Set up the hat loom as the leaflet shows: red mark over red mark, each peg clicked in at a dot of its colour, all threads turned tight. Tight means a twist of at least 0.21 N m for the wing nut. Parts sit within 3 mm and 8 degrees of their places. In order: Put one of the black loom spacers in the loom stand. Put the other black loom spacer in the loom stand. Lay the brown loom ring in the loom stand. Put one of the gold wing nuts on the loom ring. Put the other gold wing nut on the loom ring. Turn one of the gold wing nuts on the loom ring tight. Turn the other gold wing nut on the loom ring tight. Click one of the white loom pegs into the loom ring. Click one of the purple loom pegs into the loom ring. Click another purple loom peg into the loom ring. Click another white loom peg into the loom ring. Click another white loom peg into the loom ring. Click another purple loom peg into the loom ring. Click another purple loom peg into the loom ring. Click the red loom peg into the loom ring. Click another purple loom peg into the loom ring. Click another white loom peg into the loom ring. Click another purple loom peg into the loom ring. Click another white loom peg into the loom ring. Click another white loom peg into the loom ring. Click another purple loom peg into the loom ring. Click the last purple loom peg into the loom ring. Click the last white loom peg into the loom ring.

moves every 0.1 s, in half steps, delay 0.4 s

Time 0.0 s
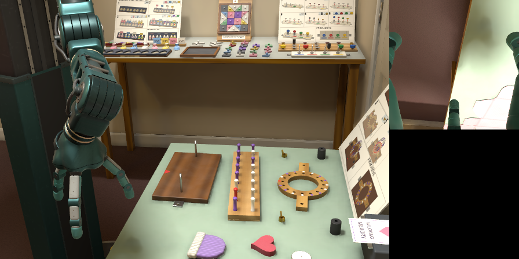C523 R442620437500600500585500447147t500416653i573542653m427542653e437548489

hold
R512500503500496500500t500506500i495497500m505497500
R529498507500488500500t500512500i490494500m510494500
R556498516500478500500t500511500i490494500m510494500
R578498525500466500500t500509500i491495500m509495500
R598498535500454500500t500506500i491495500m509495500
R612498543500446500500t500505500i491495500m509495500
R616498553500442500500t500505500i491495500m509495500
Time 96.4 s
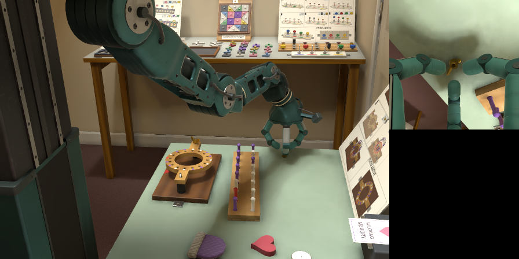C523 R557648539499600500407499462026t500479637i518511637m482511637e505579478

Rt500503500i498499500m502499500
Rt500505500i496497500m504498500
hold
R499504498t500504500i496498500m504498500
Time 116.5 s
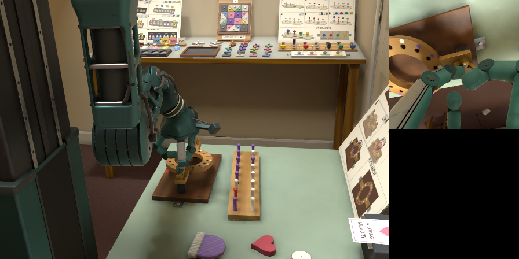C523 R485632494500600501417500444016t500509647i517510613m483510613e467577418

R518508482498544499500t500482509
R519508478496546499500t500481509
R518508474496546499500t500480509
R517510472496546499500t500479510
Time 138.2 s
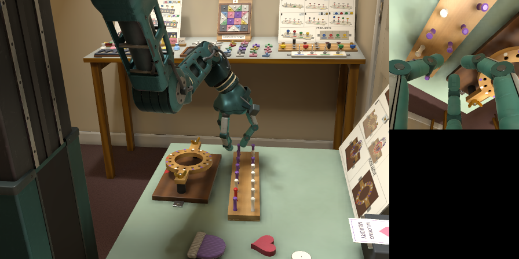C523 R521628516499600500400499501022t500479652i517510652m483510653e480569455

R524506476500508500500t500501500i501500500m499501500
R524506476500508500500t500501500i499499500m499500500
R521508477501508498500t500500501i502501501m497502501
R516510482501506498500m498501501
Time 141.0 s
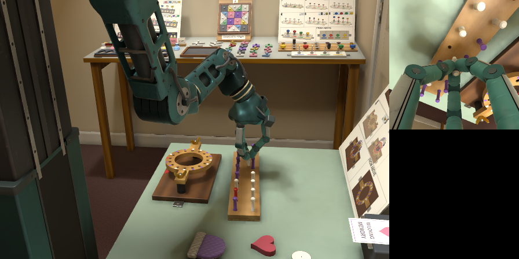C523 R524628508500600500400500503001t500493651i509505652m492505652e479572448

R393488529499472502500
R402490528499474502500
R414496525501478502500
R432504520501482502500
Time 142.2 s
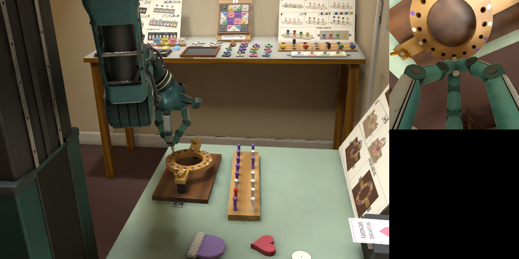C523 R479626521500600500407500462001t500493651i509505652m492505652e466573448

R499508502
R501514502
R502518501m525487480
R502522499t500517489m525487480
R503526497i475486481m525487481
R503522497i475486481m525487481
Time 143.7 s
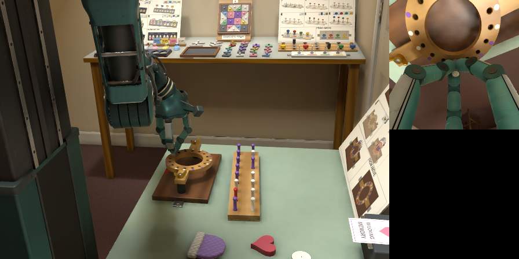C523 R479630521500600501407500462001t500493651i509505652m492505652e466572448

R501492498t500493500i505503500m496503500
R501474498t500492500i506503500m494503500
R503458497500502500500i504502500
R523454492500510500500t500497501i502501501
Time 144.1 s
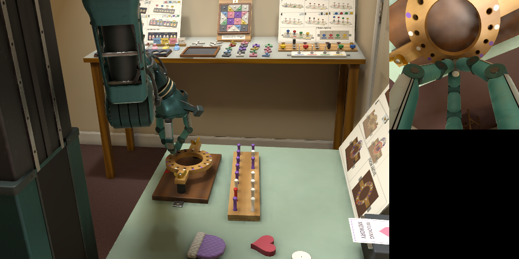C523 R479630521500600500407500462006t500490651i511506652m489506652e466573448

R548464485500518500500
R576488476500524500500t500499501
R594514469500528500500
R604526466500530500500
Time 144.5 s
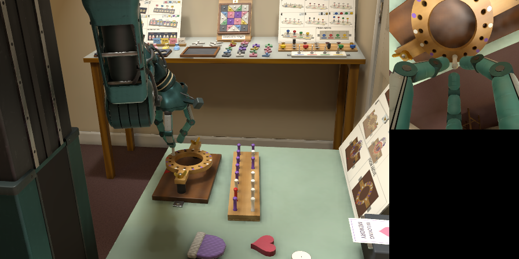C523 R481623520500600500406500465019t500483652i516509652m484509652e467573448

R604528466500528500500
R595528467498526499500
R583526474499524498500
R562528481501520498500
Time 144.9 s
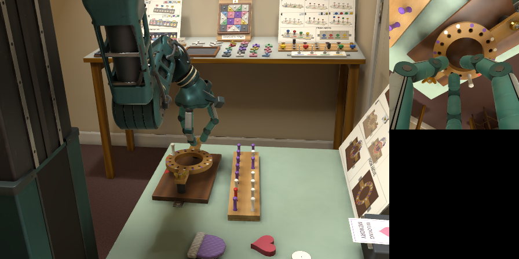C523 R503624513499600501401499488020t500482653i516509653m484509652e472573446

R541530487501514498500
R521526494501508498500
R505518497
hold
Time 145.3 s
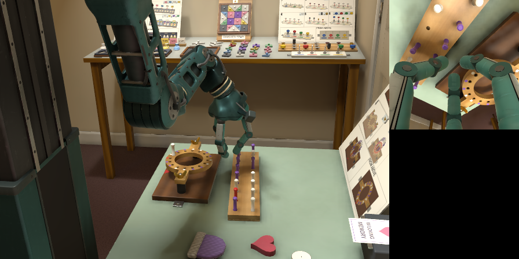C523 R519631508499600500400499504020t500482653i516509653m484509652e477572447

R498502499
hold
hold
R500516500t500505500i495497500m504498500
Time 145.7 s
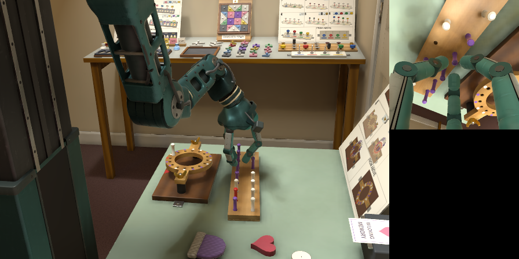C523 R521634507500600500400500506020t500482653i516509653m484509652e478572447

R498530501
R498526501t500505500i495497500
R500516500t500505500i495497500m504498500
R500510500t500505500i495497500m504498500
Rt500505500i495497499m504498500
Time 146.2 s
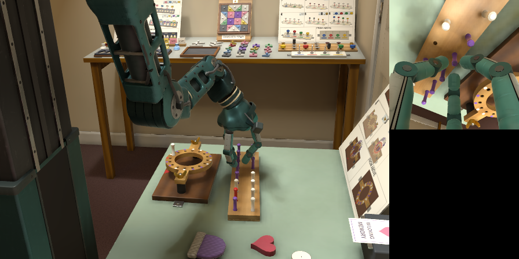C523 R521636507500600500400500506016t500484653i514508653m485509652e478572447

Rt500501500i498499499m504498500
R500498500t500508496i489494494m509495495
R500488500t500515491i480488486m519489487
R500474500500498500500t500519488i476486482m522487483
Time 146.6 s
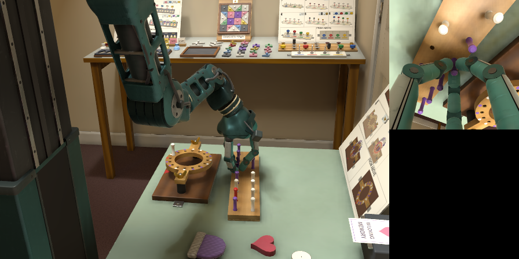C523 R521640507500600501400500506005t500490653i509505653m489506653e478572448

R491454504500486500500t500515491i481489486m518490487
R474438509500472500500t500514492i482489487m517490488
R443442525500462500500t500515491i481489486m519489487
R416456538500456500500t500517490i478487484m521488485
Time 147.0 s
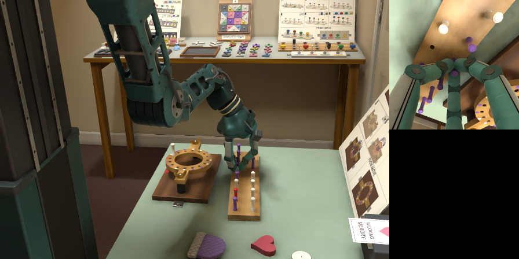C523 R521638507500600501400500506001t500492652i507504653m491505652e478572447

R402472544498454501500t500519488i476486481m523486482
R399482545498454501500i475486480m525486481
R404486545499456502500
R416490538501462502500t500519488
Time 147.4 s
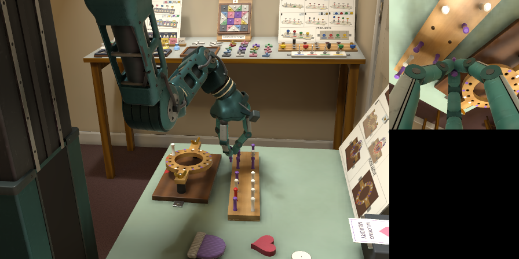C523 R509625512500600501402501479001t500492652i507504652m491505652e474573445

R435500529502470501500
R455512520502478501500
R476520510501488502500
R493522502
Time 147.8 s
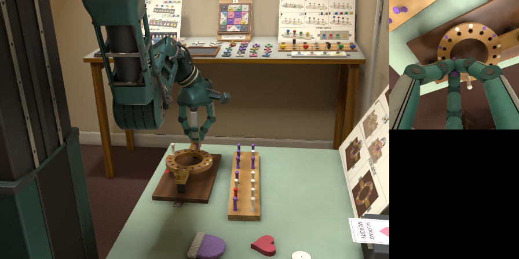C523 R491622521500600500412500452001t500492652i507504652m491505652e469573447

R500514500
R502504501500500500500
hold
hold
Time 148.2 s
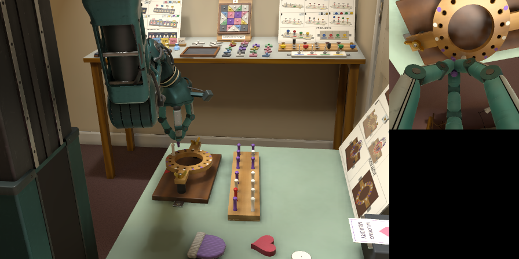C523 R482625524500600500420500440001t500492652i507504652m491505652e468573448

R501504498
R501508496
R502514499
R502518501
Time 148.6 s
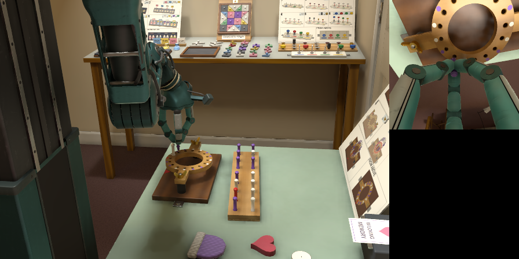C523 R482626524500600500420500440001t500492652i507504652m491505652e468573448

R501522498
R501526496
R501522496i476486482
R501518496
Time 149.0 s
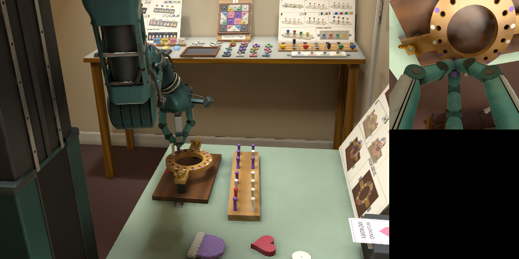C523 R483629524500600501420500440001t500492652i507504652m491505652e468573448

hold
hold
hold
R501510496t500510494i487493492m513492492
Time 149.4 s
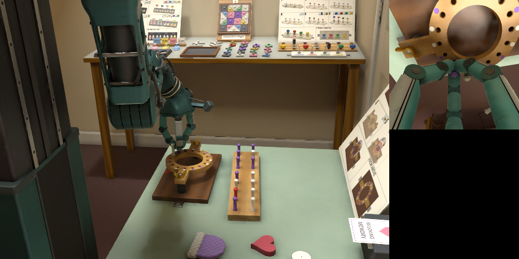C523 R483631524500600501420500440001t500492652i507504652m491505651e468573447

R501506496t500501500i499500500m501500500
R501504496t500499500i501500500m499500500
R501500498t500499500i501501500m499501500
R499498498t500498499i501501499m499501499
R499492498t500498499i502501499m499501499
R501474498t500492500i507504500m494503500
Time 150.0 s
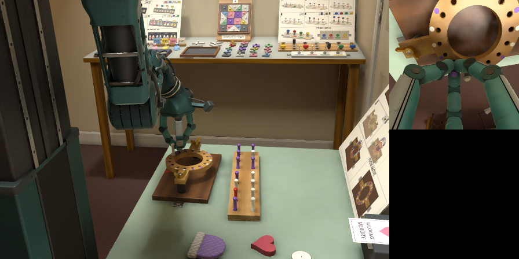C523 R483630524500600501420500440004t500491652i508505652m489506652e468573447

R504456499
R521454498500506500500
R543464494500514500500m499500501
R570488487500520500500
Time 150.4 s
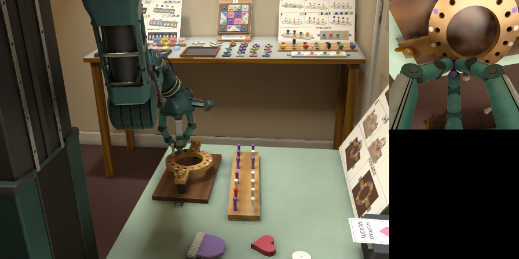C523 R483629524500600500420500440008t500488652i509505651m487507652e468573447

R592512485500524500500m501499500
R601526484498524499500
R599528483498524499500
R589530482500522500500
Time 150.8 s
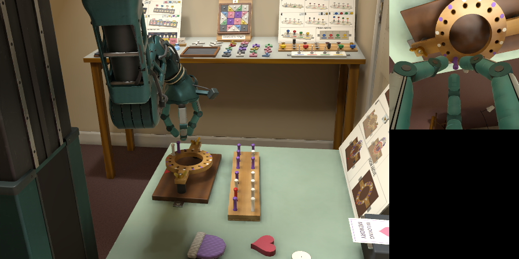C523 R492621522500600501415500448020t500482652i515509652m483510653e470573448

R577528485501520498500
R557528490501516498500
R537530494501512498500
R520524497
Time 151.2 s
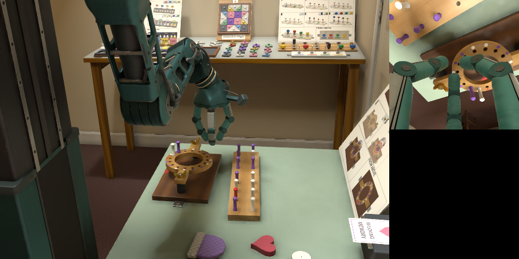C523 R511626519499600500408499462020t500482652i515509652m484509652e477572449

R506516500501502498500
R500510500
R498504499
hold
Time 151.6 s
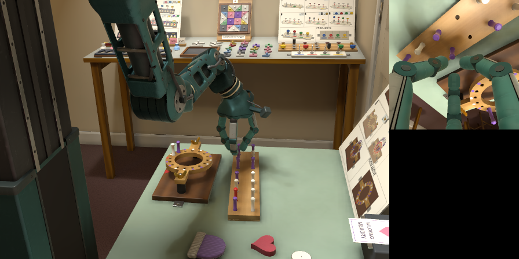C523 R522632517499600500404499472020t500482652i515509652m484509652e480571451

hold
R498514499t500502500i498499500m502499500
R498528499t500504500i496498500m504498500
R498528499t500504500
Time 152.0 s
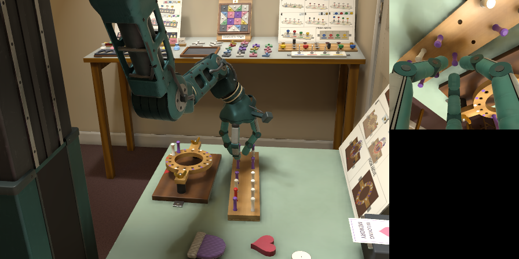C523 R522634517500600500404500472020t500482652i515509652m484509652e480571451

R500518500t500504500i496498500m504498500
R500508500t500504500i496498500m504498500
Rt500504500i496498500m504498500
Rt500504500i496498500m504497500
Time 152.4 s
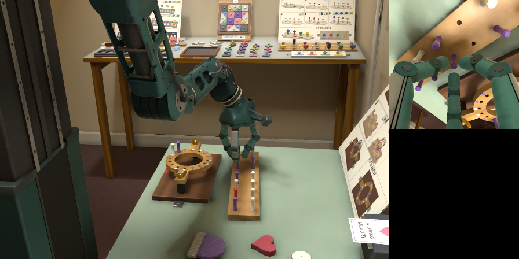C523 R522638517500600500404500472015t500484652i513508652m486508652e480570452

Rt500504500i496498500m505497500
R500490500t500503498i495497497m505497497
R498476499t500511494i485491490m515491490
R493454502500494500500t500518488i476486481m523487481
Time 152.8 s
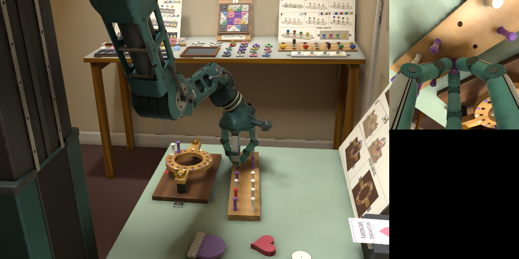C523 R522640517500600500404500472006t500489652i510505653m490506653e480570452

R480440505500490500500t500520487i475486480m525486480
R453444511500486500500t500519488i476486481
R425456520500484500500
R409468526499482502500
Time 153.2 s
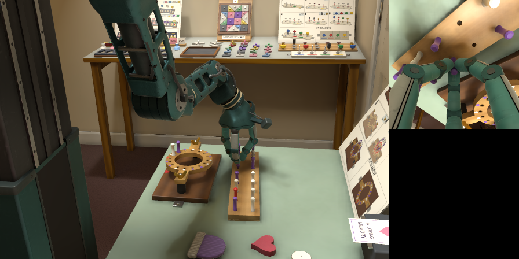C523 R521634517500600500404500471001t500491652i508504652m492505652e479571451

R405478526498482501500
R410486524498484499500
R421490521500486500500
R439500516501490502500
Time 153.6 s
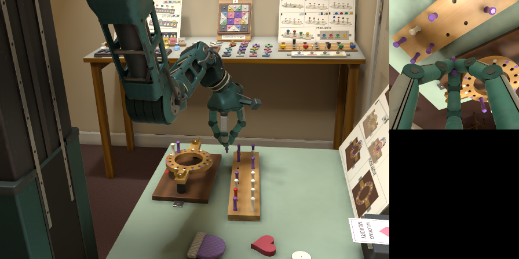C523 R509625520500600501408501462001t500491651i507504652m492504652e475572450

R459512511499492502500
R480520505
R494520500
R500514500
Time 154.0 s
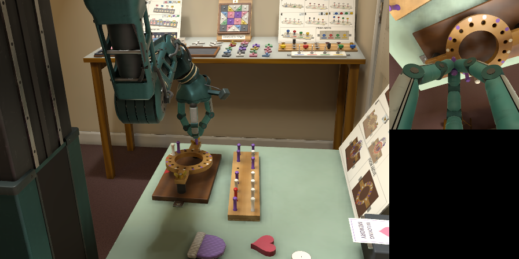C523 R491622525501600500413501451001t500491651i507504652m492504652e470572451

hold
hold
hold
R498504499
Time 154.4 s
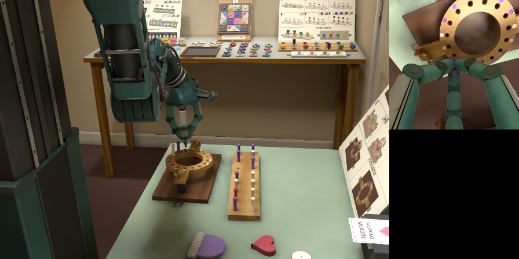C523 R487626526500600500414500449001t500491651i507504652m492504652e469571451

R498508499
R498514499
R500518500
R501522498
R501526496
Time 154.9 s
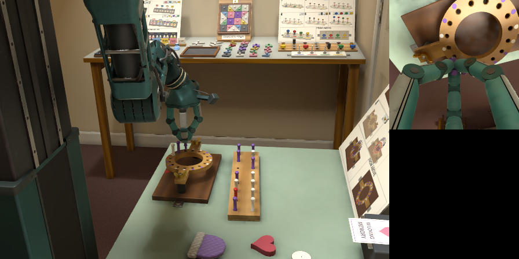C523 R487626526500600500414500449001t500491651i507504652m492504652e469571451

R501522496
hold
hold
hold
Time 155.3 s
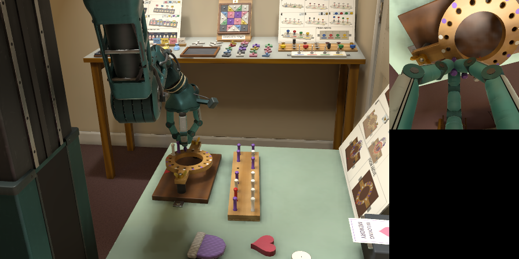C523 R487630526500600501414500449001t500491651i507504651m492504651e469571451

R501508498t500509495i487492492m513493492
R501506498t500501500i499500500m501500500
R501504498t500499500i501500500m499500500
R501500498t500499500i501501500m499501500
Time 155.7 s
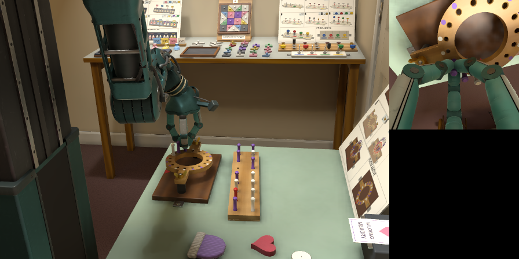C523 R487630526500600500414500449001t500491651i507504651m492505651e469571451

R501498498t500498499i501501499m499501499
R501494498t500498499i502501499m498501499
R501474498t500493500i506504500m494503500
R503458497t500494501
R523462484500508500500
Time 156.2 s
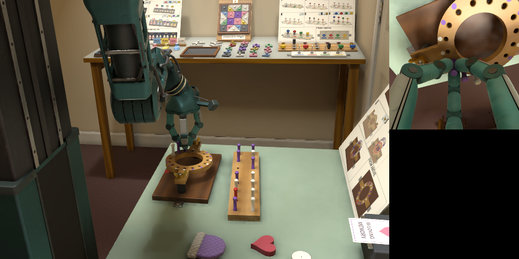C523 R487630526500600500414500449006t500489652i509505652m490506652e469572451

R547476468500516500500i502501501
R568492453500522500500
R581504444500526500500
R584508439500528500500
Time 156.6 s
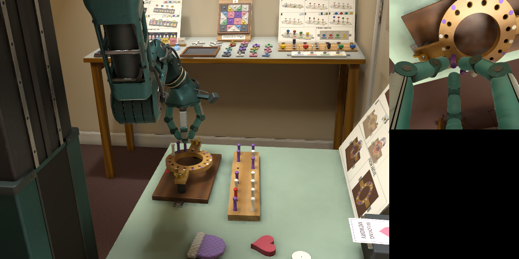C523 R489623524500600500413500451018t500482652i515509652m485509652e469572450

R584510439500528500500
R584510441500528500500
R583512443498528499500
R575518449499526498500
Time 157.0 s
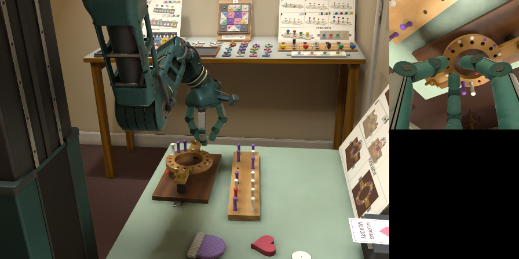C523 R505623513499600501405500468019t500482652i516509652m484509652e473574443

R563524454499522498500
R543532467501518498500
R524536482500514500500
R510530493
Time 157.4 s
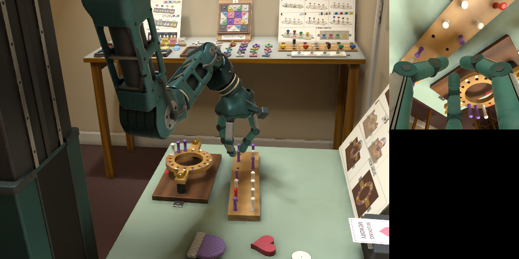C523 R523626501499600501401499488019t500482652i516509652m484509652e476574440

R502518499499502498500
R499508502
hold
R500500500
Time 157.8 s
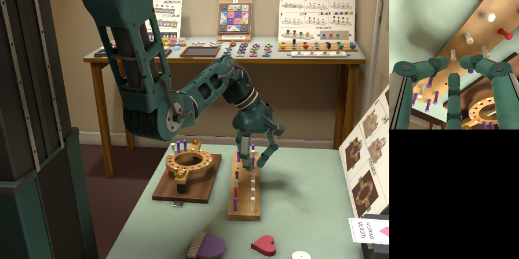C523 R529633496499600500400499498019t500482652i516509652m484509652e478574439

hold
R500502500t500502500i498499500m502499500
R500514500t500504500i496498500m503498500
R499528502i496498500
R500528500t500504500i496497500m504498500
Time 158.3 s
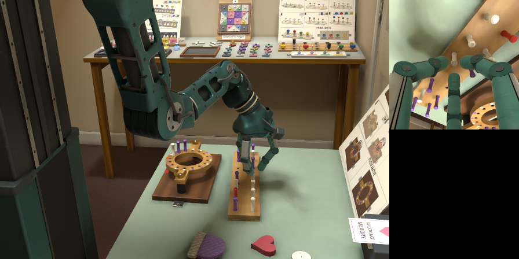C523 R530634496500600500400500499019t500482652i516509652m484509652e478574439

R500518500t500504500i496497500m504498500
R500508500t500504500i496497500
Rt500504500i495497500m504498500
Rt500504500i495497500m504498500
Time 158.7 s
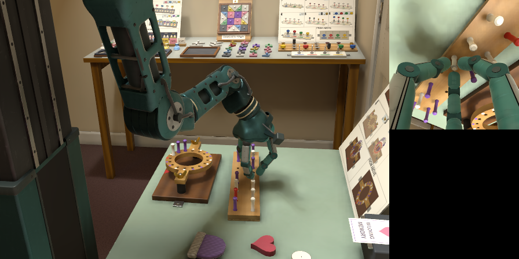C523 R529639496500600500400500498011t500486652i512507653m487507652e478574439

R500498500t500503499i495497497m504497498
R500490500t500511493i485491489m514492490
R498476501t500518488i476486481m523487482
R482458513500498500500t500520487i475485479m525486480
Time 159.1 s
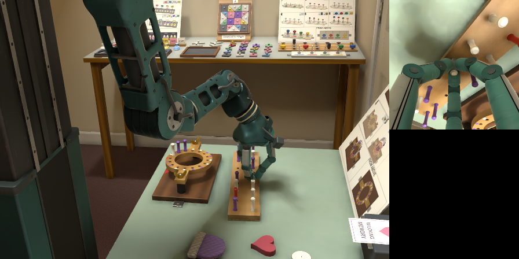C523 R529639496500600500400500498004t500490653i508505654m490506653e478574439

R462446531500494500500t500516490i478487483m521488485
R437452550500492500500t500513492i481489486m518490488
R418464568499492502500t500515491i479488485m520488486
R407472575499492502500t500518489i477487482m522487483
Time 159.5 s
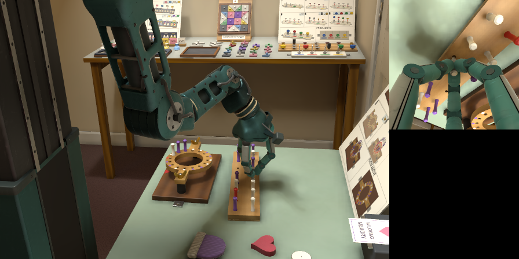C523 R528634497500600500400500498001t500491651i507504652m492505651e477574439

R407476575499492502500i476486481m523486482
R413478568499492502500
R424482561499492502500
R440496549
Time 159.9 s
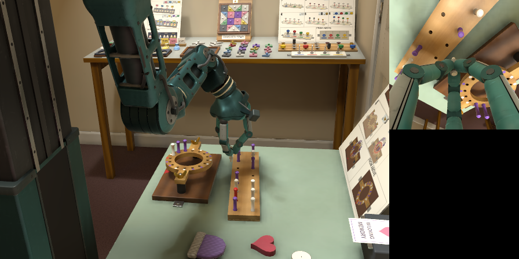C523 R509625513500600500400500491001t500491651i507504652m492505651e475573446

R457508533502496501500t500516490i478487484m521488485
R476518518t500513493i483490488m516490489
R494520507
R500512500
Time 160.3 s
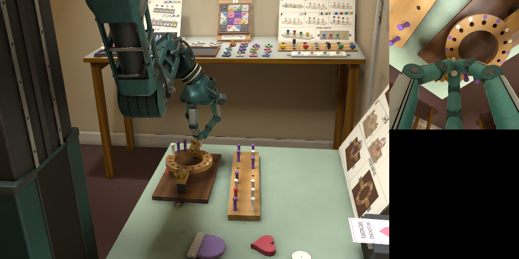C523 R494623525500600500401500487001t500491651i507504652m492505651e471569456

hold
hold
hold
R501504498
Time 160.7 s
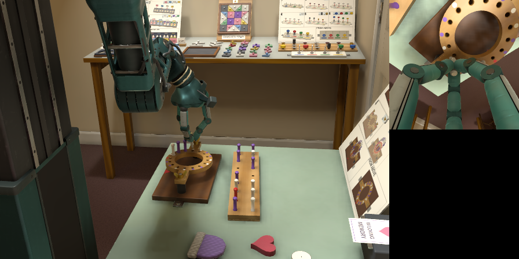C523 R492626526500600500401500486001t500491651i507504652m491505651e470569458

R501508496
R501512496
R501518498
R501522498
R501526498t500514492i482489487m517489488
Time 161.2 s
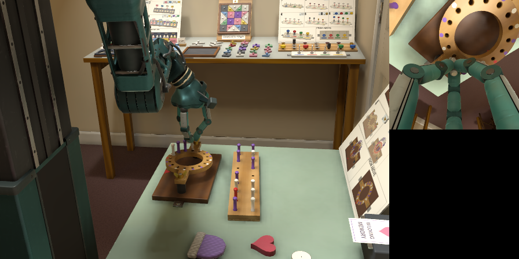C523 R492627526500600501401500486001t500491651i507504652m491505651e470569457

R501522498t500516491i479488485m520488486
R499518498t500518489i477486482m522487483
Ri476486481m523486482
Rt500519489m523486483
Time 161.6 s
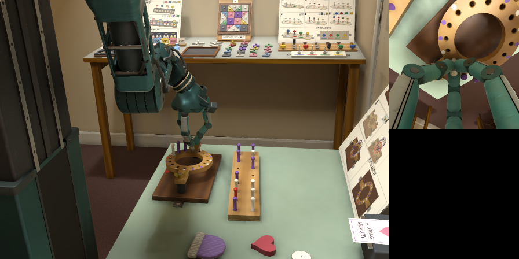C523 R492630526500600501401500486001t500491651i507504652m492505651e470569457

Rt500514492i481489487m518489488
R501508498t500505498i493496497m506496497
R501506498t500499500i501500500m499500500
R501504498t500499500
